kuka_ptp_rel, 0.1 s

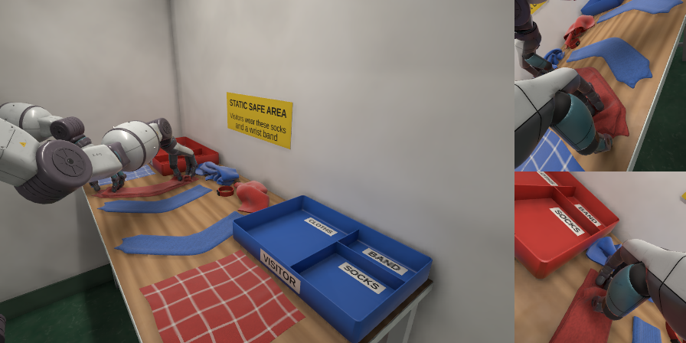R joints 50 -4 -52 62 12 -61 33, 763 216 22, 0 0 -100, 95 31 0, 21, tips 22 40 152, 30 85 154, 6 78 153. L joints 8 59 -30 119 48 -47 4, 469 270 24, -1 0 -100, -80 60 1, 50, tips 21 -22 153, 30 -93 155, 5 -93 154. Torso joints 569. Base. Camera 382 -884 477, 54 76 -36, 82 -57 1

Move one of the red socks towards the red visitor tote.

R: PTP_REL {A1 0.04, A2 -0.01, A3 0.02, A4 0.12, A5 -0.02, A6 -0.14, A7 0.01}
R: GRIP(23.4)
L: PTP_REL {A1 0.05, A2 0.09, A3 0.05, A4 0.05, A5 0.11, A6 -0.02, A7 -0.01}
L: GRIP(48.6)
L: SET_thumb({thumb_x -0.1, thumb_y -1.4, thumb_z 0.1})
L: SET_index({index_x -0.1, index_y 1.0, index_z 0.0})
L: SET_middle({middle_x 1.0, middle_y 0.5, middle_z 1.0})
